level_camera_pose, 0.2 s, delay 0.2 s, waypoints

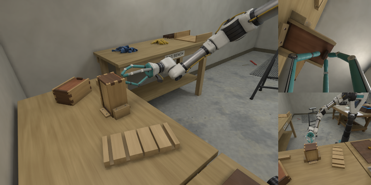R -91 306 712, -84 -3 -55, 1 -100 5, 25, tips 0 -24 199, 13 11 200, -10 11 199. Base. Camera 1266, -3 49 87, 100 6 0
R477576428416497445501400505025t500500500i500500500m500500500 B500500500

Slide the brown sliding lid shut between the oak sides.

R494576438417497445500400505063t500480500i520509499m477509500
